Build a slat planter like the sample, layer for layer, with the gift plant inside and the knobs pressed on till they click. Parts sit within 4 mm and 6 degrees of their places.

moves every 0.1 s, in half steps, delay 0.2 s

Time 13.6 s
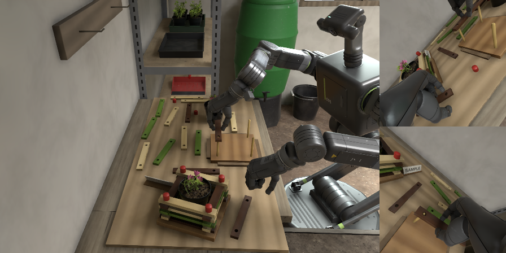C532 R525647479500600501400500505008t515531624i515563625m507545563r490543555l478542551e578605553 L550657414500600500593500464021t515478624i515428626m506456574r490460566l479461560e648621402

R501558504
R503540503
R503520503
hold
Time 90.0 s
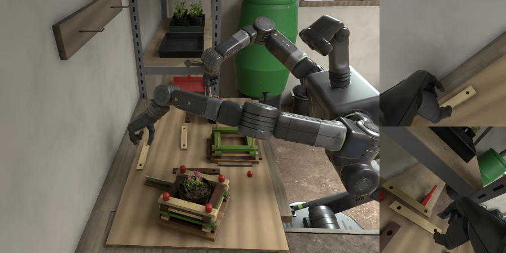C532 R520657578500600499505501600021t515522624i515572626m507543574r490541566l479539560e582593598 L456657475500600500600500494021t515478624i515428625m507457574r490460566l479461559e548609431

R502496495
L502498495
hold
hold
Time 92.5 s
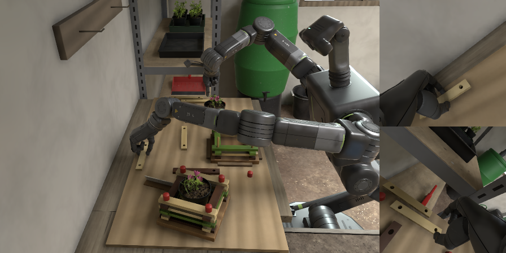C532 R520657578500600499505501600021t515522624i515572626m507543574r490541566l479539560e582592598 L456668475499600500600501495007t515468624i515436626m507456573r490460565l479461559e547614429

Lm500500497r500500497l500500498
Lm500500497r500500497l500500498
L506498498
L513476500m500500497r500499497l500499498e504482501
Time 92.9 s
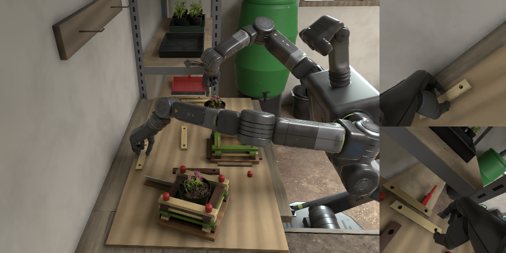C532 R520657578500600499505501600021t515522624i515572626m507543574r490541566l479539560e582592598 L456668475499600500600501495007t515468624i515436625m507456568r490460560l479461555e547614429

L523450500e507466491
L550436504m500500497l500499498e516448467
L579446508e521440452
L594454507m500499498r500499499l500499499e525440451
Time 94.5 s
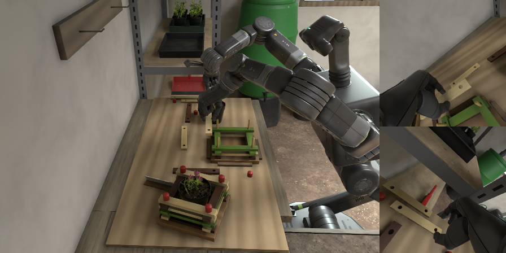C532 R520657578500600499505501600021t515522624i515572626m507543574r490541566l479539560e582593598 L519637484500600500600500495007t515468624i515437625m507455562r489457556l478458551e569578407

hold
hold
L501498497
R504500499t500501500i500497500 L504500499
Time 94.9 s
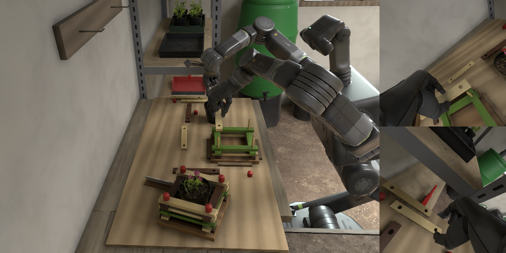C532 R520657578500600499505501600021t515522624i515572626m507543574r490541566l479539560e582592597 L525634485500600500600500495007t515468624i515437625m507455562r489457556l478458551e572575407

R504522499t500502500i500498500 L504520499498502501500
R504546499 L504542499
R502552499 L502542499
R501544497503500501500 L502530499
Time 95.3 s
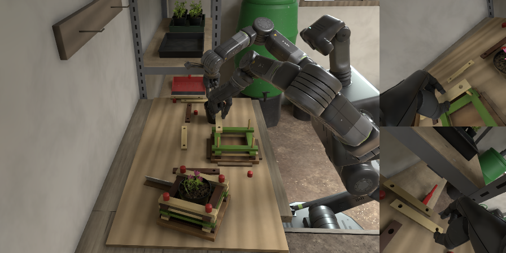C532 R521661578500600499505501600019t515523624i515570626m507543574r490541566l479539560e581593598 L525637484500600499600500494007t515468624i515437625m507455562r489457556l478458551e571575407

R503524497 L501520497498500501500
L503516497
Ri500499499
hold
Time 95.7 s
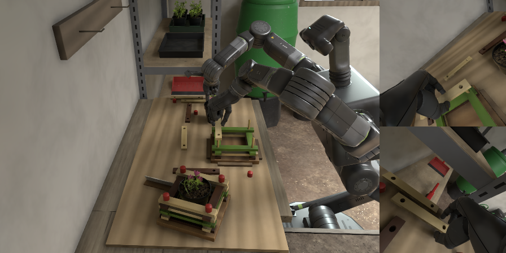C532 R520668578500600501505499600018t515524624i515571626m507543574r490541566l479539560e579597598 L525644484500600498600500494007t515468624i515437625m507455562r489457556l478458551e569578408

R502502499
L502498499
hold
hold
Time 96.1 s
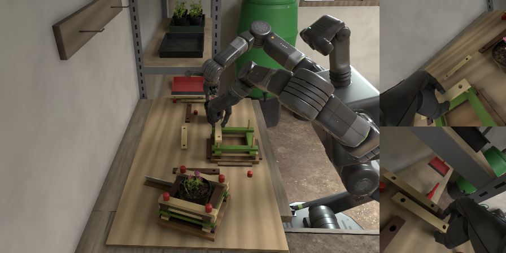C532 R520668578500600500505500600017t515524624i515569625m507543574r490541566l479539560e579597598 L525645484500600498600500494007t515468624i515436625m507455562r489457556l478458551e568578408

L500498500
Rt500499500i500500501
hold
Ri500501501
hold
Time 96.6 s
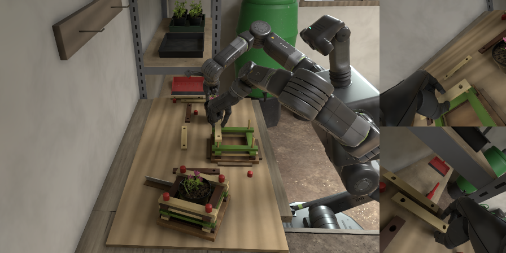C532 R520668578500600500505500600017t515524624i515569625m507543574r490541566l479539560e579597598 L525645485500600498600500494007t515468624i515437625m507455562r489457556l478458551e568578408

hold
R502500499t500505500i500494500 L502518499t502485496i503516495e498502505
R502496499 L502538499t502486496i503515495e491508510
Rt500505500i500493500 L502542499t501487496
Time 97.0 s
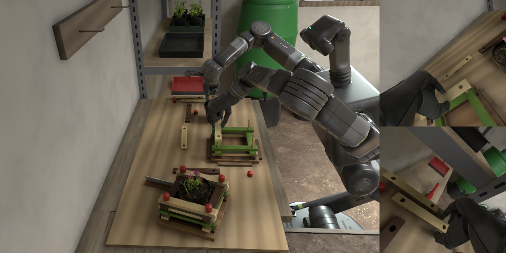C532 R520668578500600501505499600018t515523624i515569626m507543574r490541566l479539560e579597598 L525645485500600498600500494007t515468624i515437625m507455562r489457556l478458551e568578408

Rt500504500i501492499 L502532499i502514496
R504498499t500504500i501493499 L504518499t501487496
R504500499t500501500i500496499 Li501513496
Rt501506498i501492498m500500499r500500499l500500499
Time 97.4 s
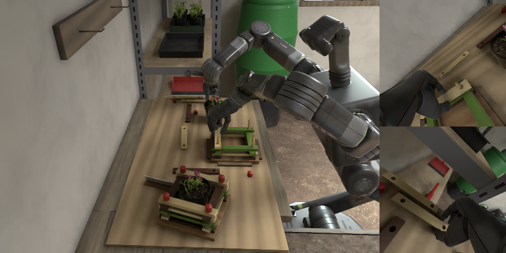C532 R520668578500600501505499600010t515529625i515563626m507543574r490541566l479539560e579597598 L525654485500600498600500494008t515468624i516436626m507455562r489457556l478458551e566580409

R501502497t501511496i502488496m500500497r500500497l500500497 Lt502488497
Rt501513496i502487496l501500497
R501500497i502486496m500500497r500500497
Rm500500497r500500497l501501497
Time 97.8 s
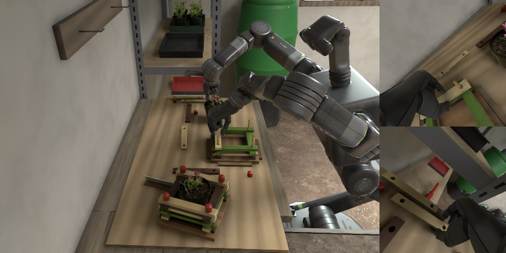C532 R521668578500600501505499600008t515530624i515562626m507543572r490540564l479539558e579597598 L525654485500600498600500494008t515468624i515436626m507455562r489457556l478458551e566580409

Rm500500497
R501496497m500500497r500500497l500500498 Lt501491497i501510497
R501474497m500500497r500501497l500500498 Lt500497499i500503499
R503444497 L501496497t500501500i500499500
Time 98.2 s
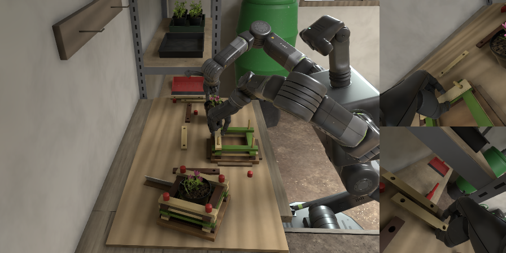C532 R521668578500600501505499600008t515530624i515562626m507543569r490540561l479540555e579597598 L525654485500600498600500494008t515468624i515437625m507455562r489457556l478458551e566580409

R516420490m500500497r500501498l500501498e520466497 Lt500501500i500498500
R531416480e527462499 Lt500502500i500498500
R554442466e526470501 Lt500502500i500498500
R573476455m500501498r499501499l500501499e524482507 L501498497t500506500i500495500m500501502r500501501l500501501
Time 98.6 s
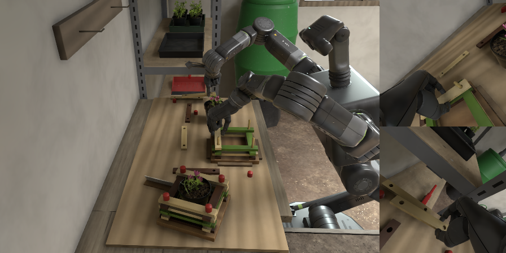C532 R522658577500600500505500600008t515529624i515561626m507544566r490541558l479540553e582593598 L525654485500600498600500494011t515470625i515435626m507455562r489457556l478458551e566580409

R584500449e517490507 Lt500507500i500494500m500501506r500501502l500500503
R586514450e512494504 L501492497500498500500i500496500r500502506l500501504
R586522450e506492500 L497474492500490500500m499500506r500501504l501502506
R584524449 L490458484502480499500m499500506r501503504
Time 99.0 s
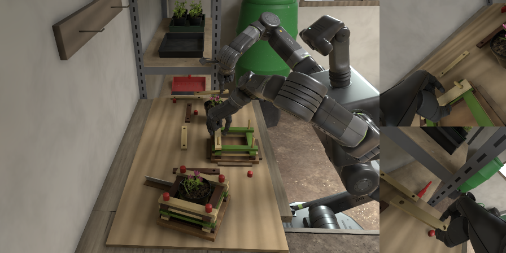C532 R538652568499600501505499600009t515529624i515561626m507545563r490542557l478541551e587588599 L525653485500600498600500494019t515477625i515429626m507456566r490458558l477458553e566580409

R573528455 L480468469503462501500r501502503l501500502
R559536464 L473492454501446502500r500501503l501500502e504488518
R532542478 L468504452500438500500m500500502e499492526
R512544492 L468504452500438500500e495498527
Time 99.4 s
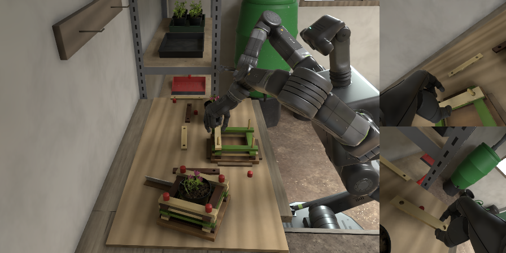C532 R553656559499600501505499600009t515529624i515561626m507545563r490542557l478541551e588587598 L523647481500600499600500510021t515478624i515428626m506456573r490461563l478460558e568578409

R504540499 L468506452500438500500r500499501l500501501e492502524
R502530499 L470504451498438501500r500499501
R501514497 L472504451498438501500r500499501
R501504497 L470506451501438502500
